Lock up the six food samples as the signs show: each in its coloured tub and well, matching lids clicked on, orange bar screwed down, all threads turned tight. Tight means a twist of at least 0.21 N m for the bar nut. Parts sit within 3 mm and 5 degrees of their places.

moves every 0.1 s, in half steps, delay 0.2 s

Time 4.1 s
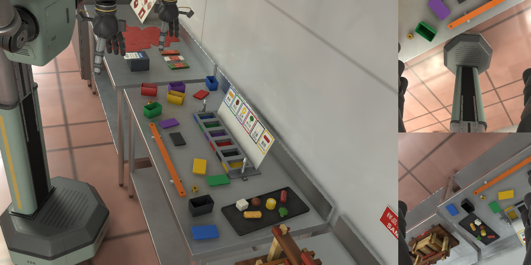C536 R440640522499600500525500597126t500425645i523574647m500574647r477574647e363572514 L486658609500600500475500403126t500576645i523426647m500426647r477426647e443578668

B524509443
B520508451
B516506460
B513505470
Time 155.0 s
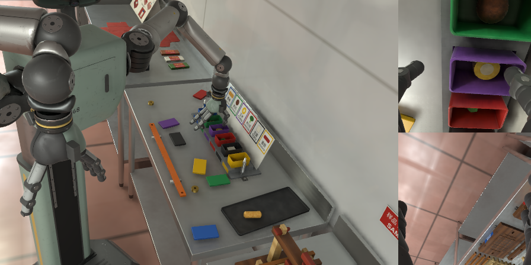C536 R448640387500600501563500578126t500425645i523574647m500574647r477574647e377573412 L543762626500600501593500536089t500554645i523398630m500447647r477401632e490638634

hold
hold
hold
L498502499
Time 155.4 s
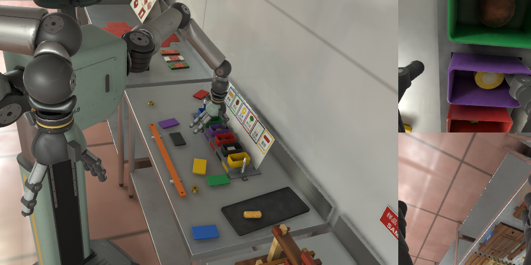C536 R448640387500600501563500578126t500425645i523574647m500574647r477574647e377573412 L543764626500600501593500536089t500555645i523398630m500447647r477401632e491639634

L498506499498498499500
L495504496
L492500494
Le496508502
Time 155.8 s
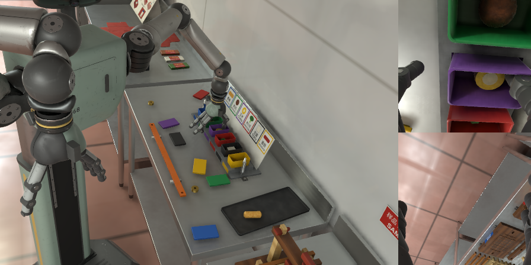C536 R448640387500600501563500578126t500425645i523574647m500574647r477574647e377573412 L542765625500600500593500537090t500555645i523398630m500447647r477401632e491639634

L496496499
L497490500
L497482500
L497464500
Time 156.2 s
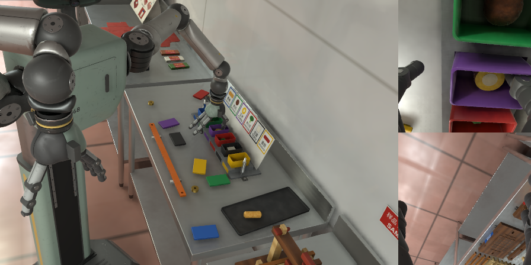C536 R448640387500600501563500578126t500425645i523574647m500574647r477574647e377573412 L542765625500600500593500537090t500555645i523398630m500447647r477401632e490639634

L496450499
L496464499
hold
hold
